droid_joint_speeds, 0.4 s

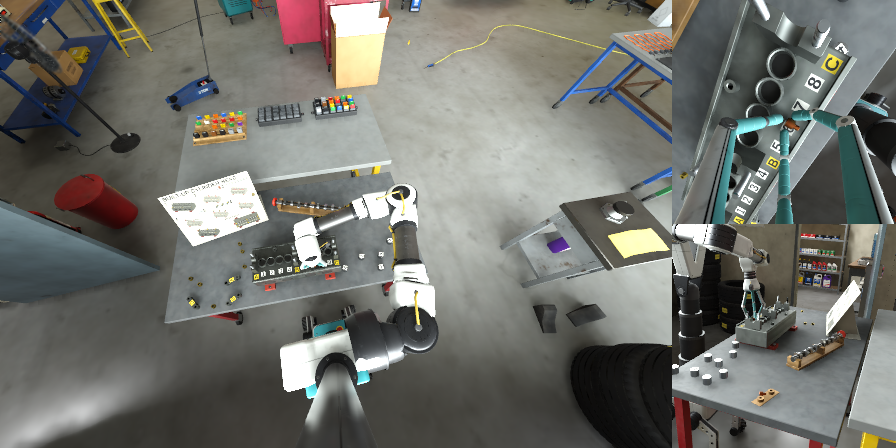R joints 90 23 -107 115 -107 76 101, 387 8 114, 16 -2 -99, -98 10 -16, 20, tips 0 -9 200, 17 10 199, -17 11 199. Torso joints 434. Base. Camera 45 -20 1139, 45 -10 -89, -23 -97 0

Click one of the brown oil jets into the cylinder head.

[0.00, 0.00, 0.00, 0.00, 0.00, 0.00, 0.00, 0.95, 0.000, 0.016, 0.001, -0.009, -0.005, 0.000, 0.009, -0.007, 0.001, 0.000, 0.000, 0.000, 0.000]
